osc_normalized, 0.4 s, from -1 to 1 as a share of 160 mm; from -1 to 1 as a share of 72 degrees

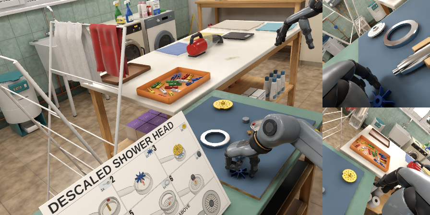R 505 11 314, 0 0 -100, 100 0 0, 96, tips 17 -13 122, 29 106 123, 6 107 125, -18 107 121. L 444 425 29, 2 1 -100, -96 -26 -2, 34, tips 17 -12 123, 27 -81 125, 6 -44 75, -13 -40 67. Base. Camera 40 1001 633, 71 -54 -46, -65 -75 -13

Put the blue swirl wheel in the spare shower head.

[0.000, 0.000, 0.000, 0.000, 0.000, 0.000, -1.00, 0.000, 0.000, 0.000, 0.000, 0.000, 0.000, 0.000, 0.000, 0.000, 0.000, 0.000, 0.000, 0.017, 0.012, 0.003, 0.000, 0.000, 0.000, 0.45, 0.000, -0.031, 0.001, -0.001, 0.040, -0.002, 0.000, 0.000, 0.000, 0.000, 0.000, 0.000, 0.000, 0.000, 0.000]
